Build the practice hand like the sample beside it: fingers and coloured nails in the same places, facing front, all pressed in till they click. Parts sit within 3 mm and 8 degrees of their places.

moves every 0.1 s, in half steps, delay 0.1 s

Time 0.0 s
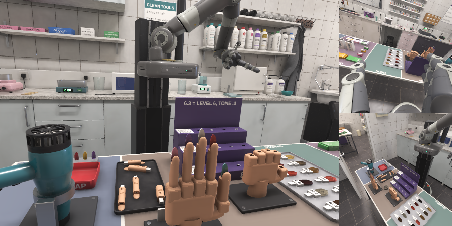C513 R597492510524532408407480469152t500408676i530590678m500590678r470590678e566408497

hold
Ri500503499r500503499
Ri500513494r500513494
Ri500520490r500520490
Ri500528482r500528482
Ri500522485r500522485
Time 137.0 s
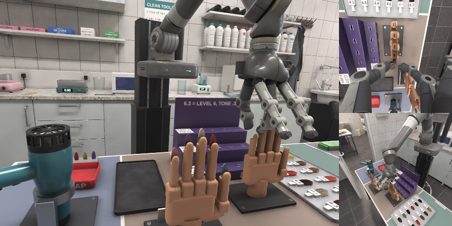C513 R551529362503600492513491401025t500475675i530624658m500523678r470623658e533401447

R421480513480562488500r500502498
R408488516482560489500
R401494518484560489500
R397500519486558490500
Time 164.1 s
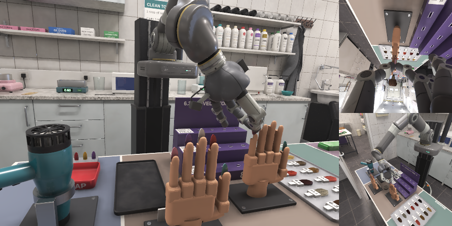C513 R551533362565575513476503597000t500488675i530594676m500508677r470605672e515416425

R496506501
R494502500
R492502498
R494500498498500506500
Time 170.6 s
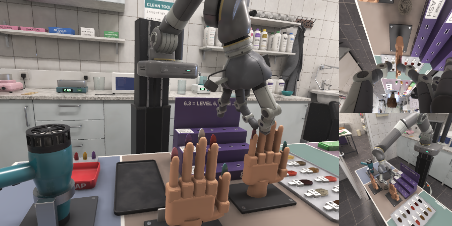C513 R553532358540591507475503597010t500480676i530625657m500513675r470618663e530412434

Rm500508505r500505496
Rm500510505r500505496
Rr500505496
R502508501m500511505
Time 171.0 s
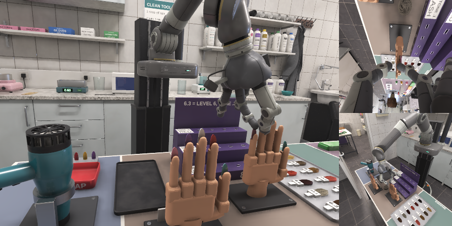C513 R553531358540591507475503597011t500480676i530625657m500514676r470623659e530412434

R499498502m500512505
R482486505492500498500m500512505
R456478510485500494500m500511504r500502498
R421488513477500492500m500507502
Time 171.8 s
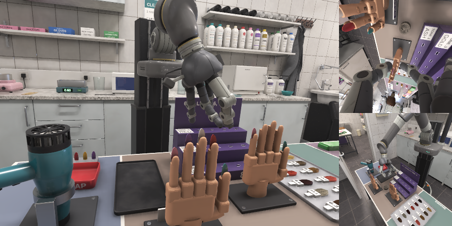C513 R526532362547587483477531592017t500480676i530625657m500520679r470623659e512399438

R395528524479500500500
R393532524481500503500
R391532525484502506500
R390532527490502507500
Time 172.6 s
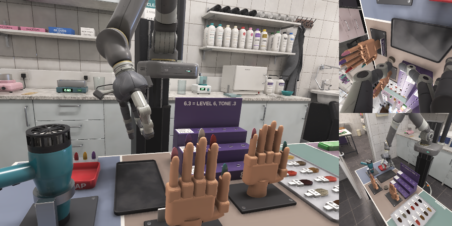C513 R477546374539586467475544586015t500480676i530625657m500518678r470622659e488402431

R388534535512502510500
R390536535517502507500
R392534536521502506500
R394534538524502505500
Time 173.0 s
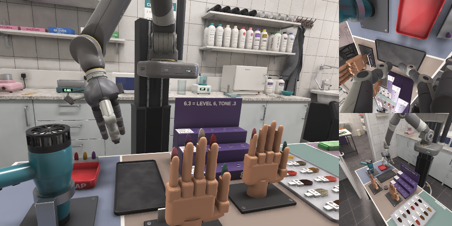C513 R453554382534591477474533591015t500480676i530625657m500518678r470622659e479410425

R395534539527502501500
R395532539530502496500
R397532540531500494500
R410528539527500493500
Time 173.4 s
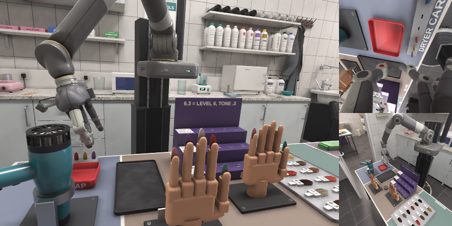C513 R429561392536593497475512596015t500480676i530625657m500518678r470622659e467425419

R431524532523500492500
R459518520514500496500
R481512509507500498500
hold
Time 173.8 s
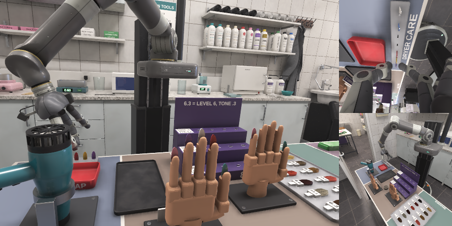C513 R419565397540591508476502597015t500480676i530625657m500518678r470622659e459435417

R500502500
hold
hold
R502512501
R501526502
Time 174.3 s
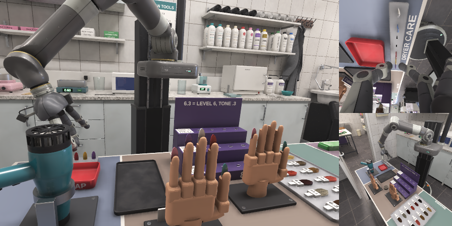C513 R419566397540591508476502597015t500480676i530625657m500518678r470622659e458436417

R501534502
R500534500
R501524498
R502514501499500502500
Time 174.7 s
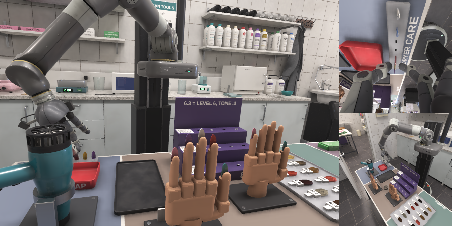C513 R419573397540591509476502597015t500480676i530625657m500518678r470622659e457441416

R502506501
hold
hold
Rt500504500m500495500r500502498
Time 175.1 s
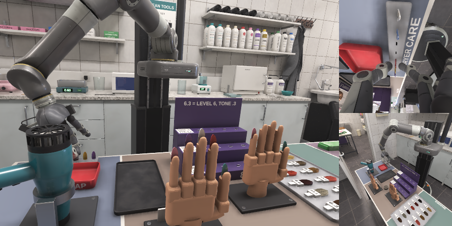C513 R419574397539592508476502597015t500480676i530625657m500518678r470622659e457441416

Rt500505500m500494500
Rt500505500
Rt500505500m500494500r500503497
Rt500505500m500494500
Rt500505500m500494500
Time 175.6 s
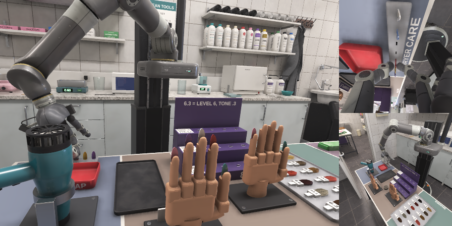C513 R419574397539592508476502597003t500485676i530625657m500511679r470621660e457441416

Rt500502500m500498499
R500494500t500506497i500497502m500489495r500502498
R500488500t500513493i500493506m500478488r500499501
R500474500t500518490i500493506m500471483r500495504
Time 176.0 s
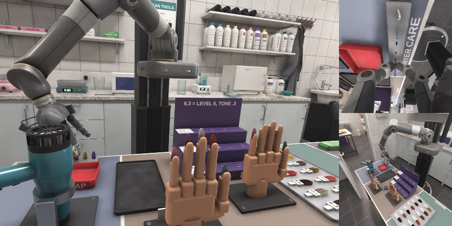C513 R419573397539592508476502597000t500487676i530623658m500509678r470620661e458440416

R499464502t500517491i500492506m500472484r500493506
R499466502t500517492i500492506r500492506
R500474500i500492506m500472485r500493505
R500486500i500492505r500495503
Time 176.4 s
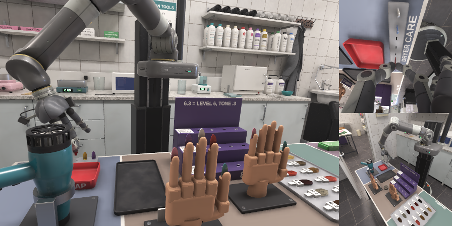C513 R419567397539592508476502597000t500489675i530615665m500508678r470614666e459436417

Ri500492505r500498501
Ri500492505
Ri500492505
R502500499i500492504
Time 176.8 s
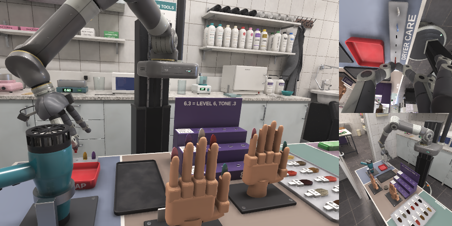C513 R419565397539592508476502597000t500489675i530605672m500508678r470603673e459434417

R505494497498500499500
R514486494495500503500
R542476483486500506500i500496501
R571466470477500508500
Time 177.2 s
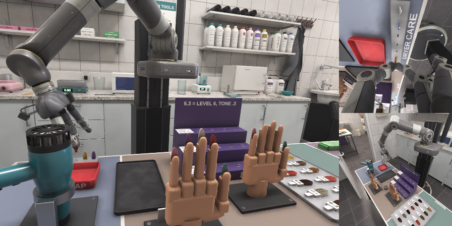C513 R422564396538592505476504597000t500489675i530597675m500508678r470603673e463429418

R591460463473500509500
R604456463471500508500
R608454464470498504500
R607454466471498500500
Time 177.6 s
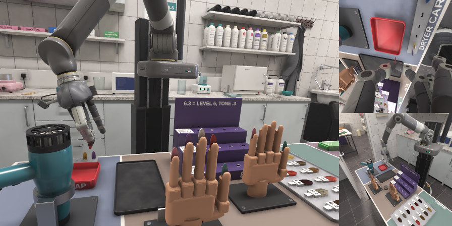C513 R442554387532593485475524594000t500489675i530594676m500508678r470603673e477411425

R609454468476500497500
R611452469479498494500
R610452471482496491500
R612450471484498489500
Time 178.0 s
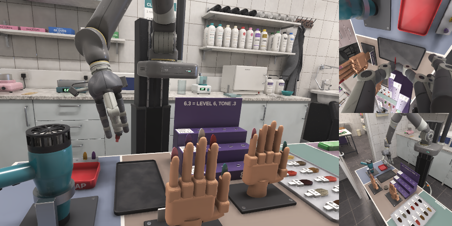C513 R467544380535588469474541587000t500489675i530594676m500508678r470603673e486398434

R611450473489498488500
R613452476493496488500
R613454476499496489500
R612454478503498488500
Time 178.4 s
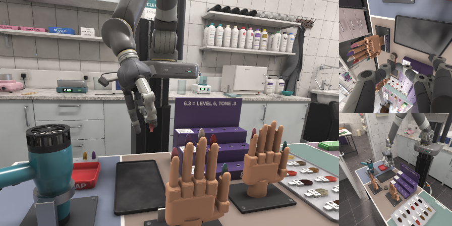C513 R492533374543583463476549584000t500489675i530594676m500508678r470603673e495391442

R614456480507498490500
R612458480510496493500
R609460481512496493500
R608464485516498494500
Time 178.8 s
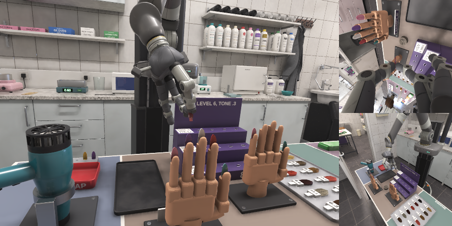C513 R517523369548582470477545586000t500489675i530594676m500508678r470603673e504388448

R608468487519498497500
R610472487523498500500
R611476490526500503500
R612482492527500506500
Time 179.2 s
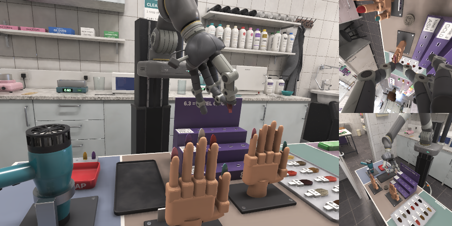C513 R538517367550585481477534591000t500489675i530594676m500508678r470603673e513389450

R614494495528500510500
R611506498530500513500
R587522500524500511500
R558534502516500509500
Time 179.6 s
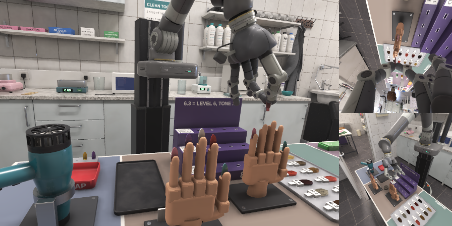C513 R566516366542591503475508596000t500489675i530594676m500508678r470603673e531401446

R527530501
R506518500
R500506500501502498500
hold
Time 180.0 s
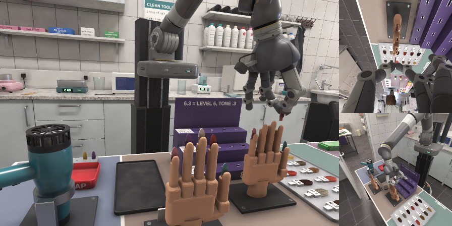C513 R571522367539592508475502597000t500489675i530594676m500508678r470603673e534405443

R500500500500500500500
hold
R498500499
R500504500498500506500
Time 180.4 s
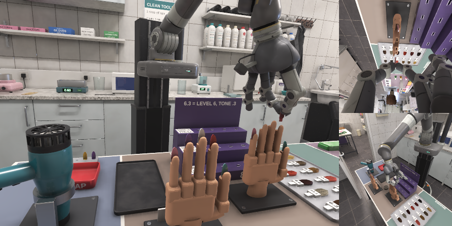C513 R571522367539592508475502597000t500489675i530594676m500508678r470603673e534405443

R501508502497500512500
R507512504494500521500
R509514505491500531500
R510514503491500533500
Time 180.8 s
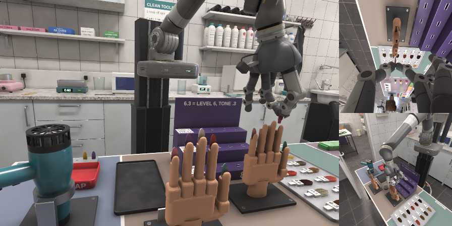C513 R572524367528596505475502597000t500489675i530594676m500508678r470603673e541407448

R510514503492500527500
R506514502495500517500
R502512501497500510500
R500508500
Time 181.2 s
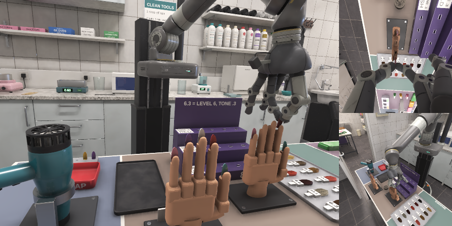C513 R573527367512599501475502597000t500489675i530594676m500508678r470603673e548410451

R504504501
R506502502
R506502502501500498500
R504502501502500494500
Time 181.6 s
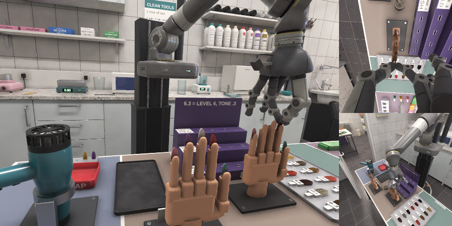C513 R574528368511599501475502597000t500489675i530594676m500508678r470603673e549411452

R500502500503500488500
R492500498506500479500
R488500497508500471500
R487502496508500471500
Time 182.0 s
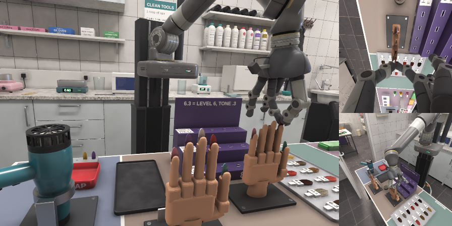C513 R573528367522597504475502597000t500489675i530594676m500508678r470603673e542409447

R488502497506500473500
R492502498504500480500
R492502498503500488500
R496502499502500494500
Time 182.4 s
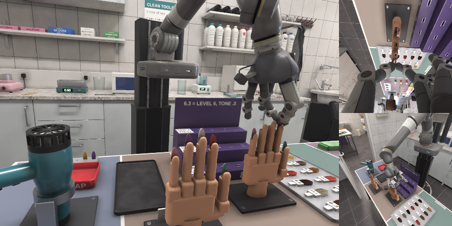C513 R571529367538592508475502597000t500489675i530594676m500508678r470603673e535408441

R498502499
hold
hold
Rt500513494m500478489r500504498
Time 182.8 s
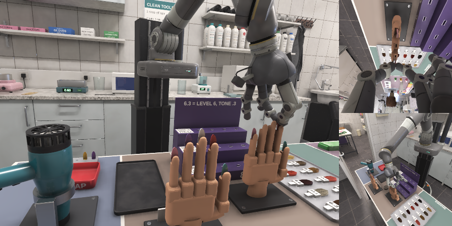C513 R571529367540591508475502597000t500489675i530594676m500508678r470603673e534408441

Rt500504498m500492497r500502499
Rt500499500m500501500r500501500
Rt500498500m500502500r500498501
Rt500497500m500503500
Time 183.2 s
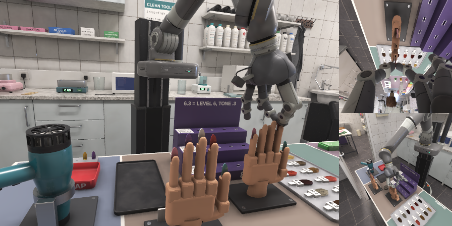C513 R571529367540591508475502597000t500487675i530594676m500510678r470604673e534408441

Rt500496500m500503500r500498501
Rt500493500i500514493m500508500r500511493
Rt500495501i500517491m500506500r500514491
Ri500521488
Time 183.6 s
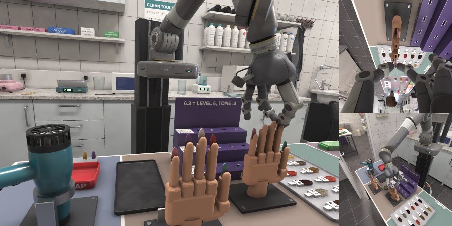C513 R571529367540591508475502597006t500484675i530596675m500513678r470604673e535408441

Ri500515490r500508494
Rt500499500i500512491
R500496500i500509493r500505496
R500490500r500505496
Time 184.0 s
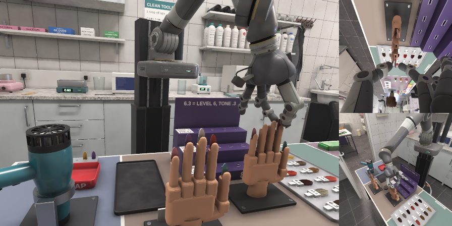C513 R571529367540591508475502597014t500480676i530619661m500518678r470617664e534408441

R500482500i500504497r500505495
R501476496r500505495
R504480487r500505496
R504492478
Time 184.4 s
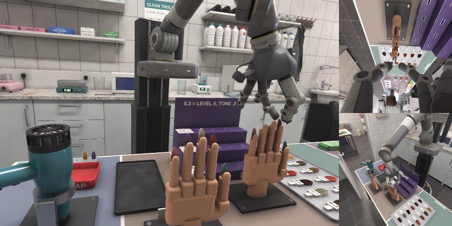C513 R571525366540591508476502597014t500480676i530625657m500518678r470619662e534407442

R503506482r500505496
R501514490r500505496
R501516498r500503497
R500514500
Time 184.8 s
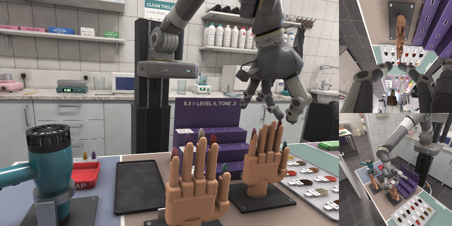C513 R572526363540591508475502597015t500480676i530625657m500518678r470624658e534409440

R499516498
R499518498m500501501r500503497
hold
Rm500502502
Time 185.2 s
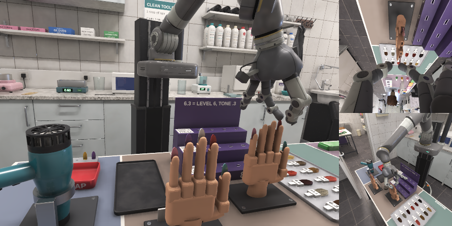C513 R572526364540591509476502597014t500480676i530625657m500517676r470622660e534409439

Rm500502503
hold
R499514498m500502503
R499506498m500503503
R496496499498500499500m500503503
R475478499491500495500
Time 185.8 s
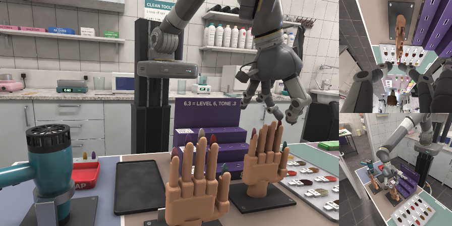C513 R572526363540591509475502597015t500480676i530625657m500518678r470622660e534409440

R446464501482500491500
R412474508474500489500m500499499
R392498513468500487500m500498498
R388516514468500489500
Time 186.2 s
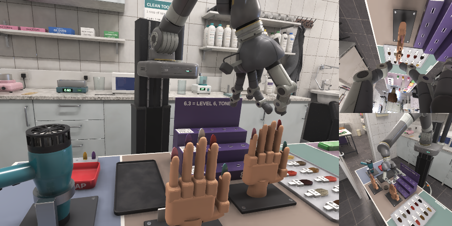C513 R558521364546588494476519595016t500480676i530625657m500519679r470622660e522396445

R392522515471500492500
R396524516474500495500
R397528519476500497500
R395532520479500502500
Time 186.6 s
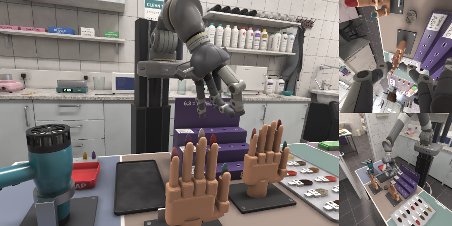C513 R534526367551582475478540589015t500480676i530625657m500518678r470622659e506391444

R392534521482502503500
R391536525486502506500
R386540528489502509500
R384544529495502511500
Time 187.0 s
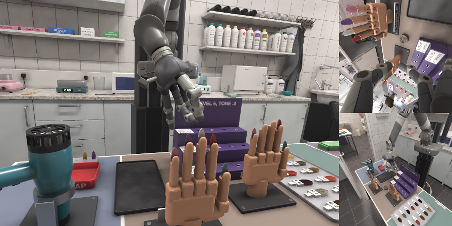C513 R510533372548580464478551583015t500480676i530625657m500518678r470622659e495393441

R385546532501502511500
R384544534505502512500
R384544536511504512500
R386544536518504511500
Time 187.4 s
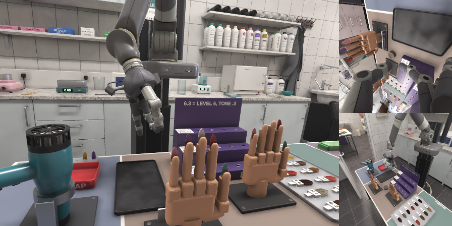C513 R483543379541584464475548584015t500480676i530625657m500518678r470622659e486398435

R390544537522502510500
R389544539527502508500
R391544542532502505500
R392544542535500502500
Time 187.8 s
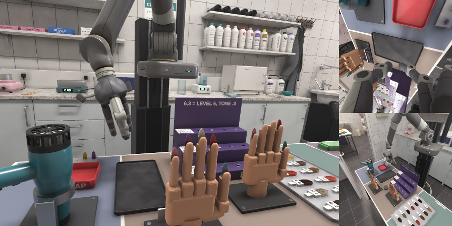C513 R458553388535591479474531592015t500480676i530625657m500518678r470622659e478408427

R396542543536500498500
R408538540533500495500
R425536537527500493500
R456528525518500495500
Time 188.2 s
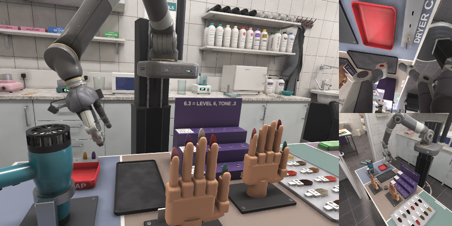C513 R437562398538592503475507597015t500480676i530625657m500518678r470622659e468424419

R483518510
R498506501502500501500
R500500500
hold
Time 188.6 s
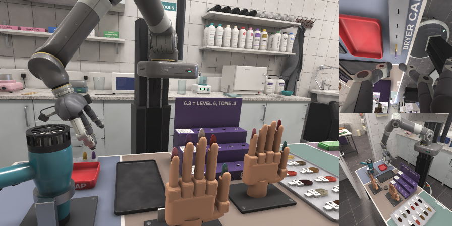C513 R433565401540591509475502597015t500480676i530625657m500518678r470622659e466428418

hold
R500514500
R501526498
R501534498
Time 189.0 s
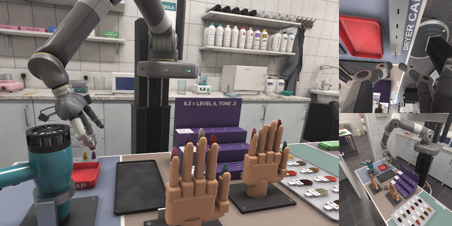C513 R432568401540591509475502597015t500480676i530625657m500518678r470622659e465430417

R500534500
R499526502500502500500
R500514500
R500506500
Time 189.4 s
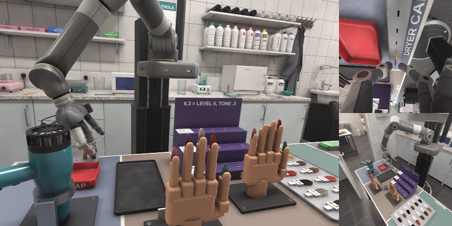C513 R432574401540591509476502597015t500480676i530625657m500518678r470622659e464434416

hold
hold
Rt500504500m500496500r500503497
Rt500505500
Rt500505500m500495500
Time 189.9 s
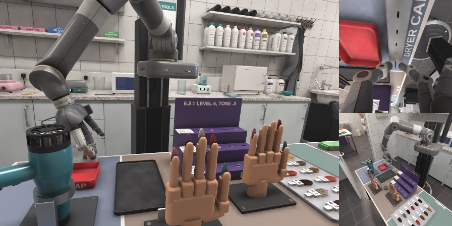C513 R432574401540591509476502597014t500480676i530625657m500518678r470622659e464435416

Rt500505500m500495500r500503497
Rt500505500m500495500
Rt500505500m500495500
Rt500505500m500495500
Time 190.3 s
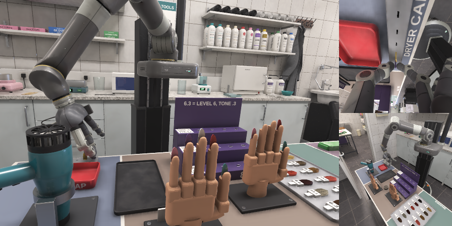C513 R433574400540591509476502597001t500487676i530625657m500511678r470621660e464435415

R500494500t500503499m500494498r500503497
R500488500t500509495i500496503m500484492r500500499
R500474500t500516491i500493506m500474485r500497503
R500464500t500518491i500492507m500473485r500494505
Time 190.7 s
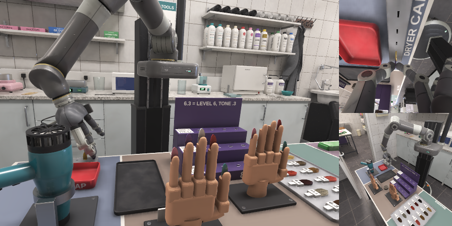C513 R433572401540591509476502597000t500488676i530622659m500509678r470618662e465432416

R500466500t500518491i500492506m500473485r500494505
R501476502i500492506r500493505
R502486501i500492506r500494504
Ri500492505r500496503
